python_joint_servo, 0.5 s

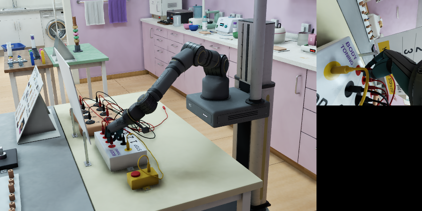R joints -39 60 -14 64 -54 42 64, 637 192 848, 14 -46 -88, 99 1 15, 0, tips 10 30 105, 14 49 107, 5 37 55. Torso joints 520. Base. Camera 915 1486 1456, -33 -88 -34, -93 36 -4
arm.servo_j([-0.679, 1.049, -0.248, 1.120, -0.938, 0.725, 1.115])
arm.gripper.move(0.000)
arm.move_thumb(0.010, 0.030, 0.105)
arm.move_index(0.014, 0.049, 0.107)
arm.move_middle(0.005, 0.037, 0.055)
torso.move(0.520)
base.move(0.000, 0.000, 0.000)

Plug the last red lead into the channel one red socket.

arm.servo_j([-0.679, 1.052, -0.248, 1.119, -0.938, 0.725, 1.115])
arm.move_thumb(0.014, 0.047, 0.100)
arm.move_index(0.016, 0.032, 0.101)
arm.move_middle(0.005, 0.037, 0.053)
